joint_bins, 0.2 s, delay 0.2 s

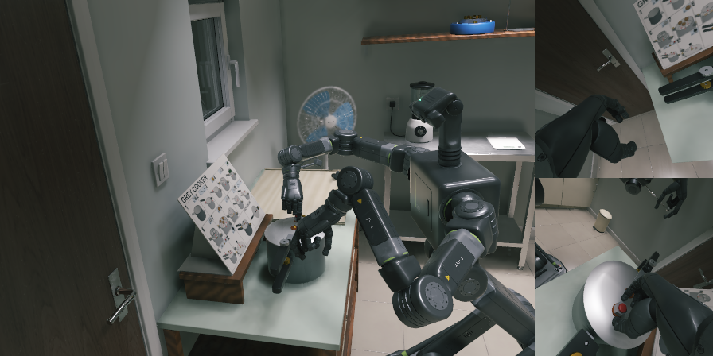R joints 99 52 -89 94 121 -69 -51, 472 -174 184, 0 1 -100, 1 100 1, 20, tips 15 22 125, 15 71 125, 7 44 74, -10 40 66, -21 40 59. L joints 78 49 -35 117 64 -112 47, 460 260 304, 0 0 -100, -100 -3 0, 44, tips 15 -17 124, 24 -76 125, 6 -77 126, -10 -41 66, -21 -39 60. Torso joints 259. Base. Camera 545 1216 911, 2 -93 -38, -100 1 -7

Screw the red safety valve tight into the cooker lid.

128 129 128 130 126 131 134 30 128 130 128 128 126 128 128 128 128 128 128 128 128 128 128 128 128 128 128 128 128 128 117 128 128 128 128 128 128 128 128 128 128 128 128 128 128 128 128 128 128 128
